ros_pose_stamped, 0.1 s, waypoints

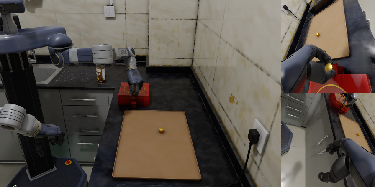R 510 -29 91, 0 0 -100, -34 94 0, 63, tips 15 8 124, 24 85 125, 7 85 125, -10 40 66, -21 39 60. L 314 508 87, 0 0 -100, -97 26 0, 15, tips 19 -32 124, 24 -62 125, 6 -62 125, -10 -43 56, -22 -42 51. Base. Camera 1284 -181 684, -71 54 -45, 61 79 0
right_pose: {position: {x: 0.5097, y: -0.0291, z: 0.0908}, orientation: {x: 0.171, y: -0.985, z: -0.001, w: 0.002}}
right_gripper: {position: 0.0627}
right_thumb: {thumb_x: 0.0146, thumb_y: 0.0075, thumb_z: 0.1244}
right_index: {index_x: 0.0242, index_y: 0.0852, index_z: 0.1254}
right_middle: {middle_x: 0.0066, middle_y: 0.0852, middle_z: 0.1253}
right_ring: {ring_x: -0.0096, ring_y: 0.0404, ring_z: 0.0663}
right_little: {little_x: -0.0214, little_y: 0.0393, little_z: 0.0598}
left_pose: {position: {x: 0.3142, y: 0.5082, z: 0.0871}, orientation: {x: -0.609, y: 0.793, z: 0.001, w: 0.001}}
left_gripper: {position: 0.0150}
left_thumb: {thumb_x: 0.0192, thumb_y: -0.0321, thumb_z: 0.1239}
left_index: {index_x: 0.0240, index_y: -0.0618, index_z: 0.1252}
left_middle: {middle_x: 0.0061, middle_y: -0.0623, middle_z: 0.1251}
left_ring: {ring_x: -0.0102, ring_y: -0.0428, ring_z: 0.0558}
left_little: {little_x: -0.0221, little_y: -0.0419, little_z: 0.0510}
base: {forward: 0.0000, left: 0.0000, turn_left: 0.000}

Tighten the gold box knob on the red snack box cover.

right_pose: {position: {x: 0.5096, y: -0.0297, z: 0.0907}, orientation: {x: 0.171, y: -0.985, z: 0.000, w: -0.002}}
right_thumb: {thumb_x: 0.0147, thumb_y: 0.0080, thumb_z: 0.1244}
right_index: {index_x: 0.0242, index_y: 0.0846, index_z: 0.1255}
right_middle: {middle_x: 0.0065, middle_y: 0.0854, middle_z: 0.1254}
right_little: {little_x: -0.0209, little_y: 0.0395, little_z: 0.0586}
left_pose: {position: {x: 0.3143, y: 0.5080, z: 0.0878}, orientation: {x: -0.612, y: 0.791, z: 0.000, w: -0.002}}
left_gripper: {position: 0.0008}
left_thumb: {thumb_x: 0.0157, thumb_y: -0.0594, thumb_z: 0.1121}
left_index: {index_x: 0.0219, index_y: -0.0494, index_z: 0.1207}
left_middle: {middle_x: 0.0059, middle_y: -0.0499, middle_z: 0.1196}
left_ring: {ring_x: -0.0103, ring_y: -0.0429, ring_z: 0.0556}
left_little: {little_x: -0.0215, little_y: -0.0410, little_z: 0.0516}
base: {forward: 0.0002, left: 0.0005, turn_left: 0.000}
